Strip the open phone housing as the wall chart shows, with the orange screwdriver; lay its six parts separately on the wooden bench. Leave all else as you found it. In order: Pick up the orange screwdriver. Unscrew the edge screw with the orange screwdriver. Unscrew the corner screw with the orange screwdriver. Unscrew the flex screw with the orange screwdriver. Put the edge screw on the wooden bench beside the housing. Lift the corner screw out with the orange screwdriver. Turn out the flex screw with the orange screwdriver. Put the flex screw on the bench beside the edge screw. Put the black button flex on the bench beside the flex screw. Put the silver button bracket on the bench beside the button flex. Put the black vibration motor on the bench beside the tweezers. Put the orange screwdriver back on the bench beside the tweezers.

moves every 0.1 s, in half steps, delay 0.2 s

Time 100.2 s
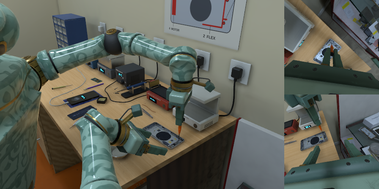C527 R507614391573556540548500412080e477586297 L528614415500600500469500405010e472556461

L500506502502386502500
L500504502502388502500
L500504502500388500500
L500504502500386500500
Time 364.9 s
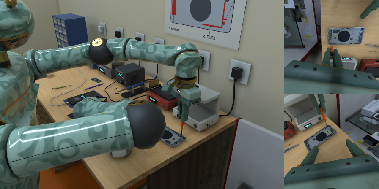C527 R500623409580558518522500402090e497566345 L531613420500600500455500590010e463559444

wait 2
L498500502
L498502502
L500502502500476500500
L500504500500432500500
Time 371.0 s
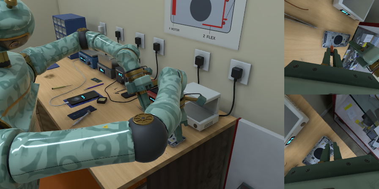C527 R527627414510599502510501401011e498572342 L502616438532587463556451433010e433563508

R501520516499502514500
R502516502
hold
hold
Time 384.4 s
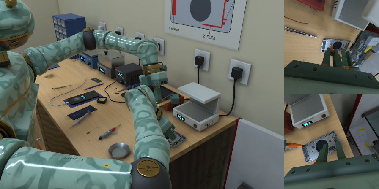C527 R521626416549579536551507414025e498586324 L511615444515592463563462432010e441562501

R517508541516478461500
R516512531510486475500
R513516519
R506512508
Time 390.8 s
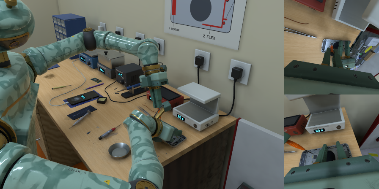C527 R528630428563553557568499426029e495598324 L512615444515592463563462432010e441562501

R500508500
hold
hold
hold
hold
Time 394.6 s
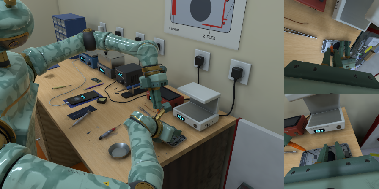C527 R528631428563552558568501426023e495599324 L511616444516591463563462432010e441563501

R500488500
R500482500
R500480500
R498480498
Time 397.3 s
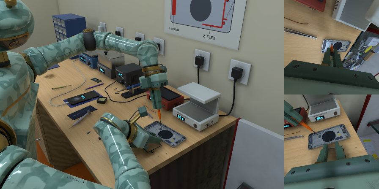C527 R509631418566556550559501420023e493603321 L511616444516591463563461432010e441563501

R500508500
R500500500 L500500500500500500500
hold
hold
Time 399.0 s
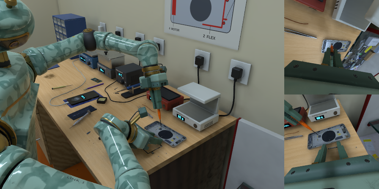C527 R509631418566556550559501420033e493603321 L511616444516591462563461432010e441563501

R502478506500498500493 L514482493511500509500
R507482516498496502500 L519484489515500513500
R512488525498496502495 L525486486517500515500
R516494533500494500500 L529490486519500517500
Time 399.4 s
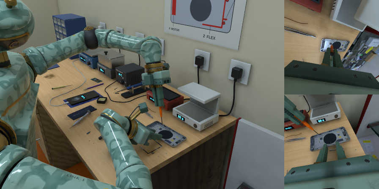C527 R509627418566556550560501420026e493601321 L514613443512594467564467431010e443560498

R518498535500492500495 L531492486521500519500
R518500535500490500500 L531494484521500517500
R520500535498490500500 L529498486519500515500
R522504533498492500500 L523502489517500513500
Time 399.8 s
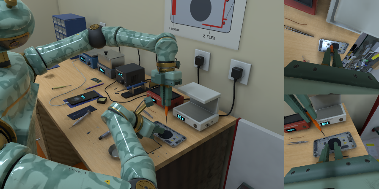C527 R513626425563557552564501423016e495599325 L520610440499598479567486427010e453555482

R522506529500494500500 L517506491513500511500
R522508525 L510504493508500505500
R521508521
R517508515
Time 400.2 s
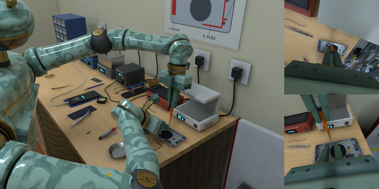C527 R518627432560558555568500426016e495597329 L524611438490599490568499427010e460555465

R513508511
hold
hold
hold
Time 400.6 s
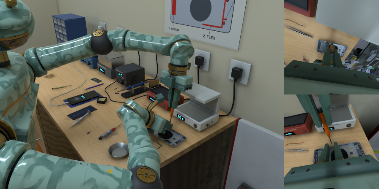C527 R521629435560558555568500426016e495597332 L524611438490599491568500427010e461556463

R500500500
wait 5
R500502500
R500506500
R498506500
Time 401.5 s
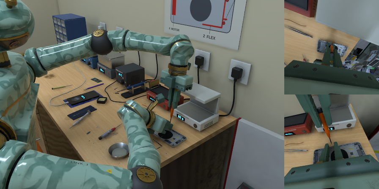C527 R521629435560558555568500426016e495598333 L524611438490599491568500427010e461556463

R498506500
R498506500
R500506500
R500500500
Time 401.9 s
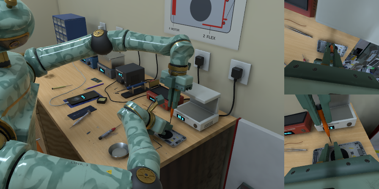C527 R521630435560558555568500426016e495598333 L524611438490599491568500427010e461556463

hold
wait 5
L496500498
L494500494
L492500495
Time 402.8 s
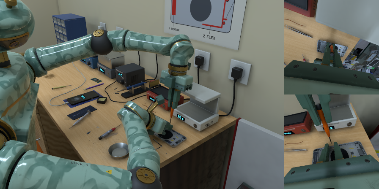C527 R521630435560558555568500426016e495598333 L524611438490599491568500427010e461556463

L492500493
L492498493
L492500493
L496502496
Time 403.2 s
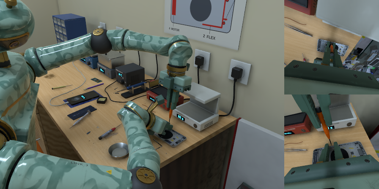C527 R521630435560558555568500426016e495598333 L523611437490599491568500427010e460555465

L498504500
L500506500
L500506500
L500506500
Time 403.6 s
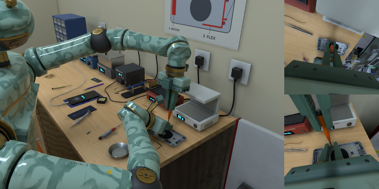C527 R521630435560558555568500426016e495598333 L522612436490599491568500427010e460555465

L500506500
L498506500
L498506500
L500506500
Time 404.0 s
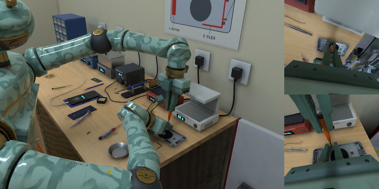C527 R521630435560558555568500426016e495598333 L522613436490599491568500427010e460556466

L500506500
hold
L500500500
hold
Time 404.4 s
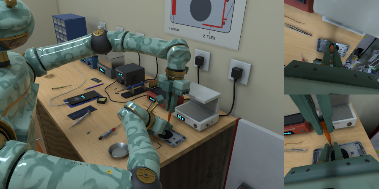C527 R521630435560558555568500426016e495598333 L522614436490599491568500427010e460556466

hold
hold
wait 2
L498500500
L498500498
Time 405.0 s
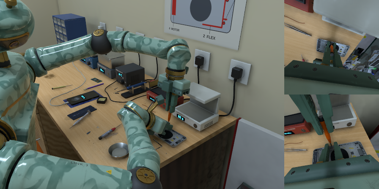C527 R521630435560558555568500426016e495598333 L522614436490599491568500427010e460556466

R500502500
L498500496
L498498498
hold
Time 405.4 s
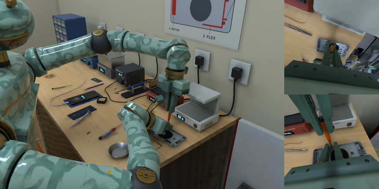C527 R521630435560557556568500426016e495598333 L522614436490599491568500427010e460556466

L500498502
L502498502
L502500502
L502500502
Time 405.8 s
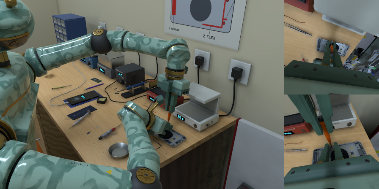C527 R521630435560557556568500426016e495598333 L522614436490599491568500427010e460556466

L502500502
L500502502
L498502500
L498500498
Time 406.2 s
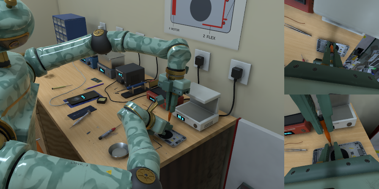C527 R521630435560557556568500426016e495598333 L522614436490599491568500427010e460556466

L498498496
hold
L496498496
L496498496
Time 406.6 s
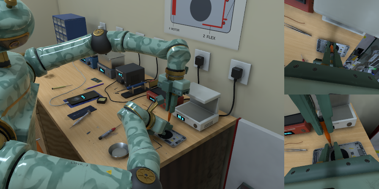C527 R521630435560557556568500426016e495598333 L522614436490599491568500427010e460556466

hold
L498498498
hold
hold
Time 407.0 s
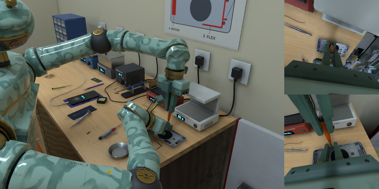C527 R521630435560557555568500426016e495598333 L522614435490599491568500427010e460556466

hold
hold
R500502500500500500497
hold
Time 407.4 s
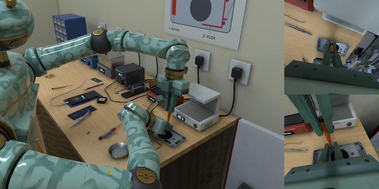C527 R521630435560557555568500426016e495598332 L521614435490599491568500427010e460556466

R500502500500500500497
hold
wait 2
R500496500 L500492500
R500492500 L500482500
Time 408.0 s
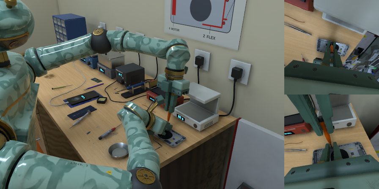C527 R521630435560557556568500426012e495599332 L521614435490599491568500427010e460556466

R498484500 L502476502
R498482500 L504474506
R500484500 L513476513
R500488500 L519482519
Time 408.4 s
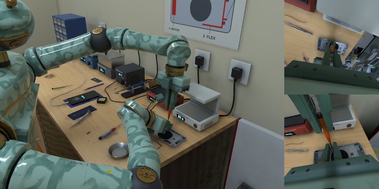C527 R521628435560557556568500426012e495598332 L522611435490599491568500427010e460554466

R500492500 L513492513
L504498504
hold
hold
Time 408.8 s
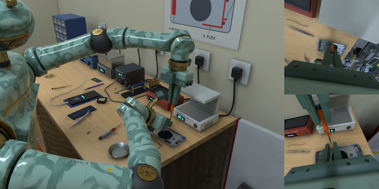C527 R521626435560557556568500426012e496596333 L525608438490599490568500427010e460554462

R492500497 L497498512
R482500493 L494498524
R467500490496500504500 L484502529
R455500487494502506500 L474506526
R447498483493502508500 L465508524
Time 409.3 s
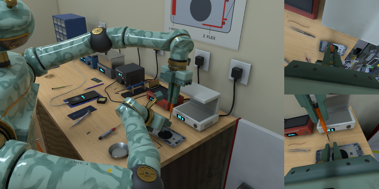C527 R519626435560557556568500426012e495597332 L524607441490599491568500427010e460554464

R443500482491504511500 L463508522
R443500482489504511500 L467508520
R443502482489504513500 L473508516
R449504483489502511500 L483504509
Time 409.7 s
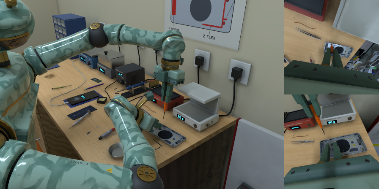C527 R509626431557563552567500425012e496596333 L518609446490599491568500427010e455552475

R457510485491502509500
R473516492494502506500
R490518497
R498512500
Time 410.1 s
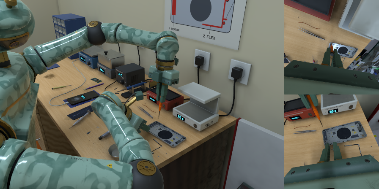C527 R499627428554571546565500424012e496596335 L514610448490599491568500427010e453551480

L500500500
hold
hold
R500502498
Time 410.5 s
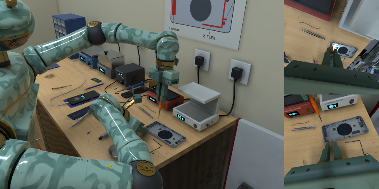C527 R497630427553572545565500424012e495597336 L514610448490599491568500427010e453551480

R500504498
R500506500
R500506500
R498506500
R500504500
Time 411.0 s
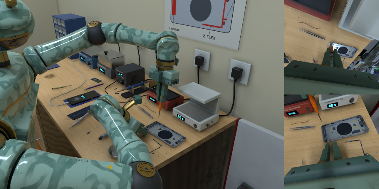C527 R497631427553572545565500424012e495597335 L514610448490599491568500427010e453551480

R500500500
hold
hold
hold
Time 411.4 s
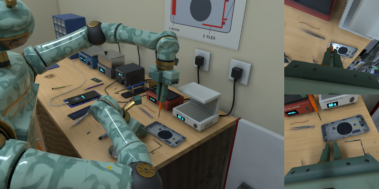C527 R497631427553572545565500424012e495598335 L514610448490599491568500427010e453551480

hold
hold
R498498500
R498498500500500500511
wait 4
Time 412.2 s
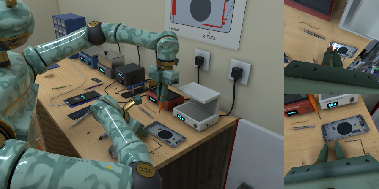C527 R497631427553572545565500424023e495598335 L514610448490599491568500427010e453551480

hold
R500488500 L496500496
R502478504502500498497 L494500494
R507476520509498489500 L492500493
R514482537515496481496 L489502491
R521492545517494479500 L487502491
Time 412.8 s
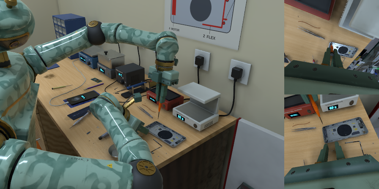C527 R498628428554571546565500424020e495596336 L513610447490599491568500427010e453551480

R523498543515494483500 L487502491
R522502533509496489500 L487502489
R519506521 L489502489
R511504511502500500500 L489500491
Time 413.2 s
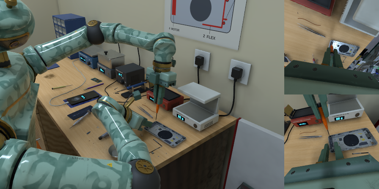C527 R502627437560558555567500426018e494599338 L511611445490599491568500427010e452551482

L492500493
hold
hold
hold
